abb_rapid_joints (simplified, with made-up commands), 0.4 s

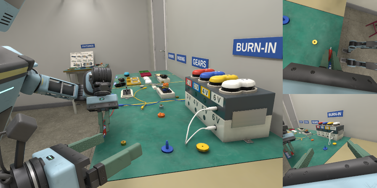R joints 58 73 -38 142 2 -24 -123, 489 -183 154, 78 62 -7, 62 -76 19, 110. L joints 82 40 -46 123 -97 87 -22, 434 93 48, 0 -55 -84, -100 1 0, 10. Torso joints 316. Base. Camera 521 -465 333, 9 95 -29, 99 -12 -8
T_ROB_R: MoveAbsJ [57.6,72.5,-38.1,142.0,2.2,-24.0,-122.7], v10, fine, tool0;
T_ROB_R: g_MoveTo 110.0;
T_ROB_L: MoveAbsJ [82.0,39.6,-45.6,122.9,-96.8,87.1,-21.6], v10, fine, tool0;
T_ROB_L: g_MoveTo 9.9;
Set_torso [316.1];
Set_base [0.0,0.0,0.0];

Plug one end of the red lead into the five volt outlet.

T_ROB_L: MoveAbsJ [92.4,36.3,-42.4,115.6,-93.9,91.8,-13.3], v300, fine, tool0;
T_ROB_L: g_MoveTo 0.4;
Set_base [-0.1,0.0,0.0];
